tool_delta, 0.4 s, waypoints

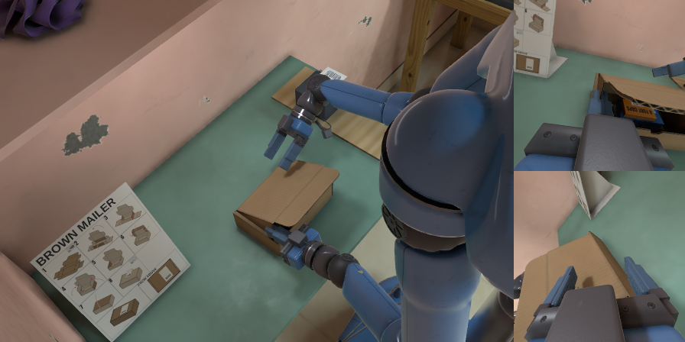R -54 1072 799, -57 51 -65, -42 49 76, 90. L -73 1098 593, -74 24 63, 65 0 76, 2. Base. Camera 1195, -8 81 58, 99 10 0

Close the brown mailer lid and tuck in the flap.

R494480548502500499500 L499500500500499500498 B500500500
